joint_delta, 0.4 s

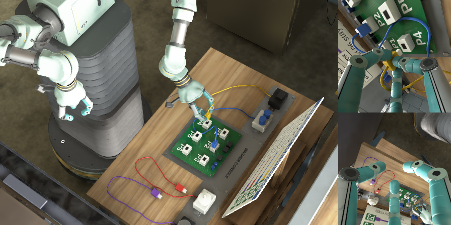R joints -8 133 14 113 -76 92 90, 363 -374 283, 0 0 -100, 0 100 0, 34, tips 0 -25 147, 21 12 147, -21 12 147. L joints 109 -2 -130 84 -126 59 -95, 646 -37 81, 62 -1 -78, -78 -1 -62, 9, tips 0 5 141, 16 -4 146, -15 -3 146. Torso joints 369. Base. Camera 1160 -918 1701, -33 42 -84, 81 58 -2

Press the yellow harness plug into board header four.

R501500500500500500500501t500499500i500500500m500500500 L490497496497489498511503t500489493i469512479m532512478 B500500500
